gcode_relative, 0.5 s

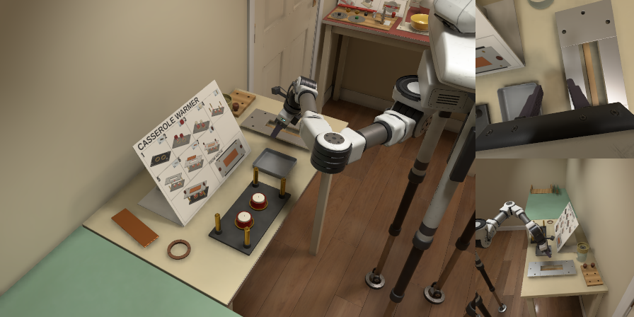R 655 -82 75, 38 -9 -92, -25 -97 0, 48. Base. Camera 479 1130 1011, 20 -72 -66, -97 -25 -1

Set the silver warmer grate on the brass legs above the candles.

G91 G1 X-3.7 Y-39.8 Z-16.9 A0.2 B0.1 C-1.8 S48.2
